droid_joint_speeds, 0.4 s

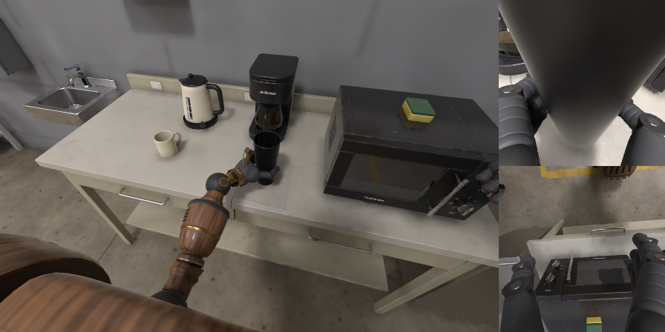R joints -3 147 115 -37 66 105, 436 -370 400, 0 0 -100, 0 100 0, 126, tips 0 -75 145, 23 74 147, 0 74 147, -23 74 147. L joints 12 -3 89 -131 41 -142, 711 100 85, 82 -51 -25, -53 -85 0, 67, tips 0 44 144, 23 -39 146, 0 -40 146, -23 -41 146. Torso joints 838. Camera 129 20 663, 68 17 -71, 25 -97 0

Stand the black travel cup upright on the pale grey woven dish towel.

[0.00, 0.01, 0.00, 0.01, 0.00, 0.00, 0.00, 0.000, 0.000, 0.000, 0.000, 0.000, 0.000, 0.000, 0.000, 0.000, 0.000, 0.000, 0.000, 0.00, 0.00, -0.02, 0.02, -0.01, -0.02, 0.59, 0.000, 0.000, 0.000, 0.000, 0.000, 0.000, 0.000, 0.000, 0.000, 0.000, 0.000, 0.000, 0.000]
